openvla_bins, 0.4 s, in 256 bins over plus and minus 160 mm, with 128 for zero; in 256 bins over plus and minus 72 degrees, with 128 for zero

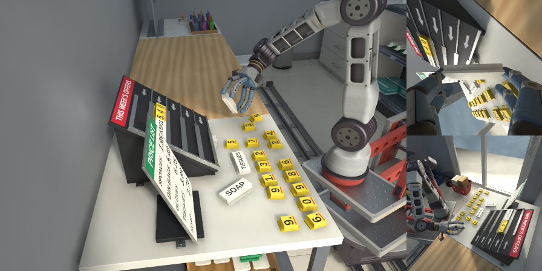R 117 -130 1148, -52 82 -22, 48 50 72, 97, tips 18 -58 146, 18 55 146, -18 49 147, -18 -49 147. Base. Camera 629, -4 -84 -55

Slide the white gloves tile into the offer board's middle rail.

126 128 133 143 78 137 165 128 127 128 128 128 128 128 128 128 128 128 128 128 128 128
